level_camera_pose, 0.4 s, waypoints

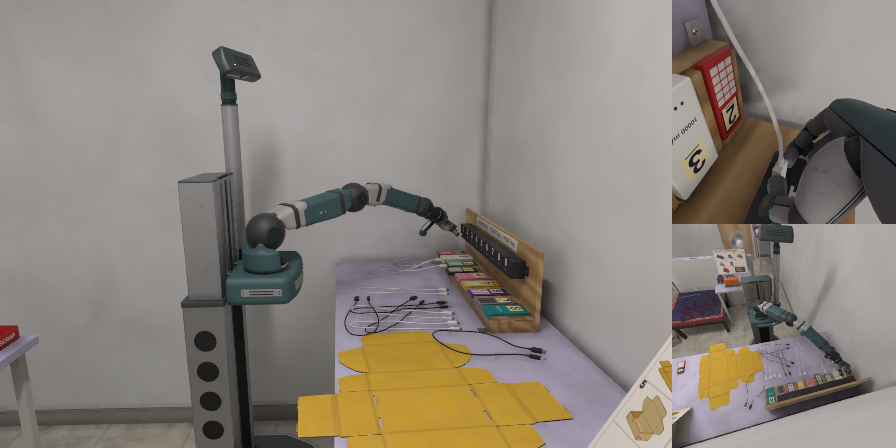R 492 431 1830, 80 59 -6, 9 -2 100, 5, tips 18 32 107, 18 59 108, 6 45 63. Base. Camera 580, -1 20 98, 100 3 0
R623608707580559494509498600005t500500500i500500500m500500500 B500500500

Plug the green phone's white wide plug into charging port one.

R625608708580559494509498600000t502521488i504482488
